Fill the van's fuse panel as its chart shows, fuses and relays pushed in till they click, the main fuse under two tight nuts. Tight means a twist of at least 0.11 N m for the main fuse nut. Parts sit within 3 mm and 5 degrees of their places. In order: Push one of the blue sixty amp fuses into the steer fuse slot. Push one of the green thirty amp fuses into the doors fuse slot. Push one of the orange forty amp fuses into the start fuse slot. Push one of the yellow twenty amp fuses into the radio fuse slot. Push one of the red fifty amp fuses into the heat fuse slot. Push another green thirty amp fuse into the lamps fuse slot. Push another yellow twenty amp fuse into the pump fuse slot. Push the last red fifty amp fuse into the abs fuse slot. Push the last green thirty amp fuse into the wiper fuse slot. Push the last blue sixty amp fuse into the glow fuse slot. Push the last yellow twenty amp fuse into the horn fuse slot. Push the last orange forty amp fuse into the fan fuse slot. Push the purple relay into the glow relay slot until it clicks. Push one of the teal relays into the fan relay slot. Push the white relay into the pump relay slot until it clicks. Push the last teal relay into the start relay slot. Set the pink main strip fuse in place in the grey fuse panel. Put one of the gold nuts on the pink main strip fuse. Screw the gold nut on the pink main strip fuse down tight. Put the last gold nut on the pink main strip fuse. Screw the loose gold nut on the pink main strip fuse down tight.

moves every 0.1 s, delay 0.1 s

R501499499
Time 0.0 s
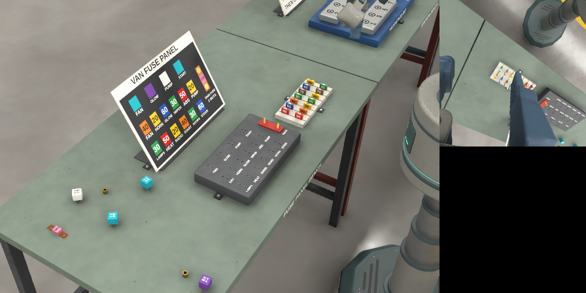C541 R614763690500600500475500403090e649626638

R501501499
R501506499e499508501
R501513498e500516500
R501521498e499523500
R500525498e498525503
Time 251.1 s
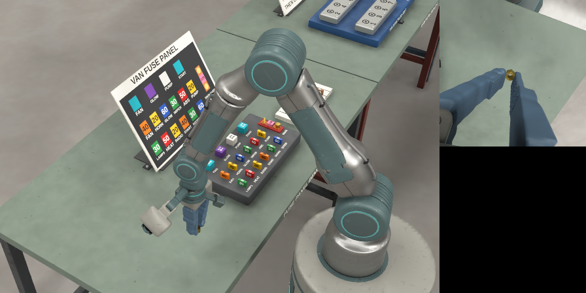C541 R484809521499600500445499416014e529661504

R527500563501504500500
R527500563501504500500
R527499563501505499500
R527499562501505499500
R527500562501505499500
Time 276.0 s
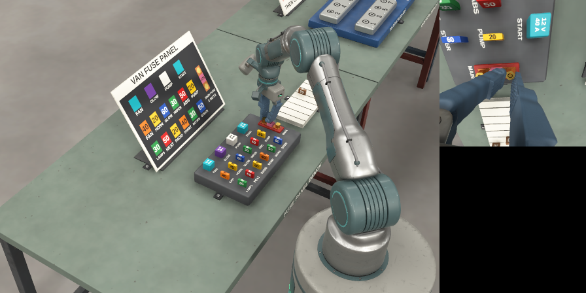C541 R540818648500600499448500585014e560699572

R503500494500551500506
R501500496500527500500
R500500498500508500500
hold
hold
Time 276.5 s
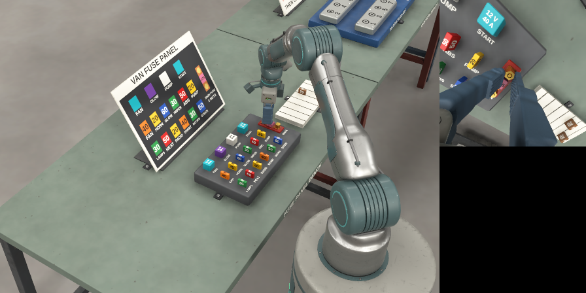C541 R541818647500600500515500599019e560697571

hold
R499500500503488500500
R497498504509467500500
R495497505511450501500
R495498504507443502500
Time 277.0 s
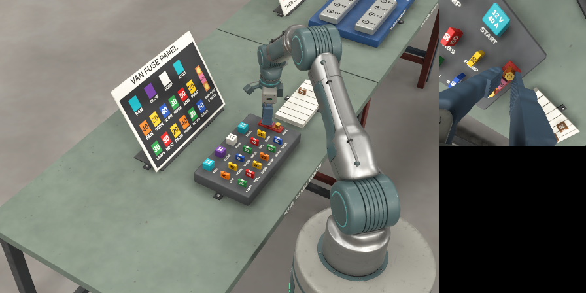C541 R540818648499600507487493599020e560695570

R495499502502442501500
R494500500501442500500
R494500498501442500500
R494500496500443501500
R495500495500443501500
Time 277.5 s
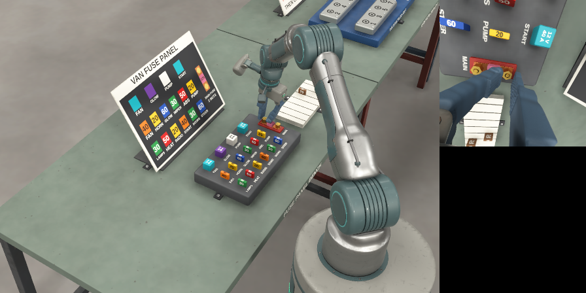C541 R537817649492600505415490552019e561696570

R496500494501443501500
R496500494501443501500
R497500493501442500500
R498500493500442500500
R500498491500443500500
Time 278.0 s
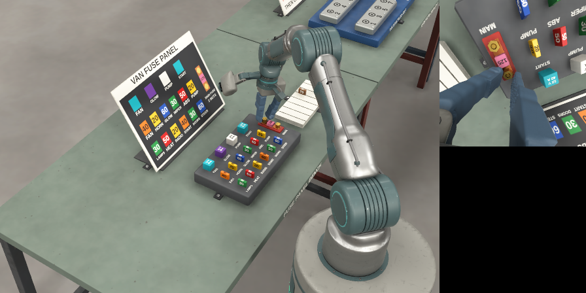C541 R535818646491599496409490459020e560699572

R503498492500444500500
R505501494500443500500
R504503496500455500493
R503502498500476500500
hold
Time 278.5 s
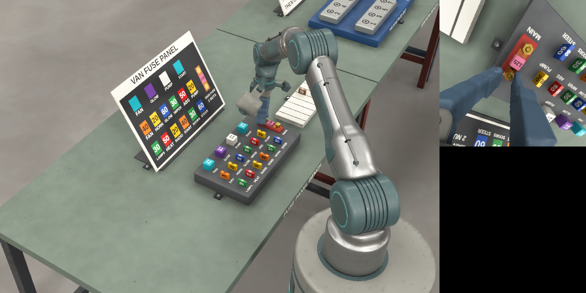C541 R536819644498599490484490402015e558701573

R501499498
R500499499499511500500
R499499501500529500500
R499499503500545500500
R500499504500551500500
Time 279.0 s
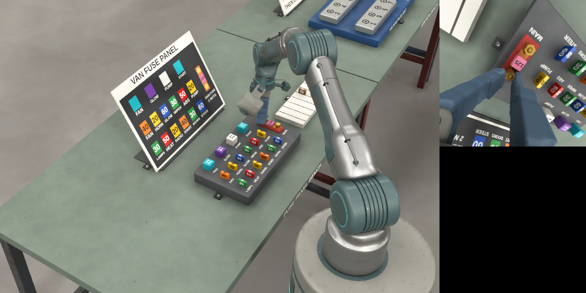C541 R536819644496599491463490408014e559701573

R500499504500551501500
R501499504500551501500
R501499502500540500500
R501499500500522500500
hold
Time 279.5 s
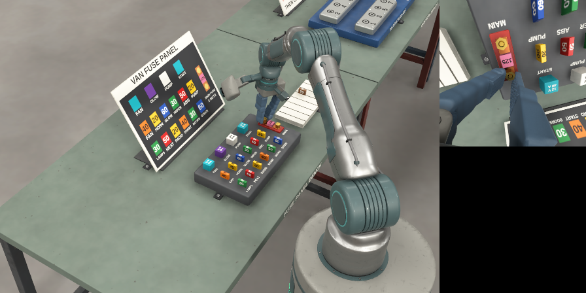C541 R536819647491599495410490458015e561700573

hold
hold
R501499497500500500506
hold
hold
R501499497
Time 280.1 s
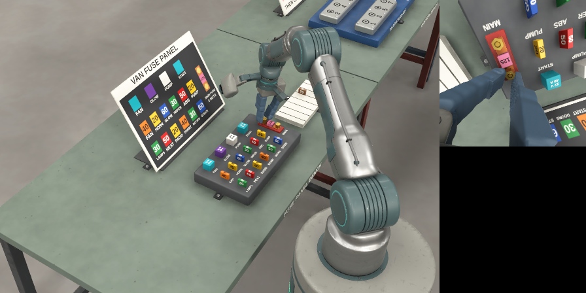C541 R535819647491599496408490463020e561700573

hold
hold
R500498496500489500500
R498496493500471500500
R497495491500456500500
R499495491500450500500
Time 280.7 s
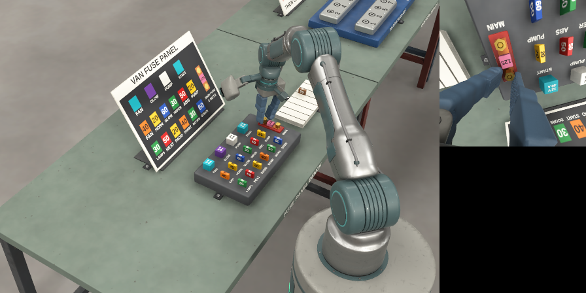C541 R535818645492599494419490442020e560700572

R502498493500449500500
R504502496500450500500
R504503498500461500492
R503501498500479500500
hold
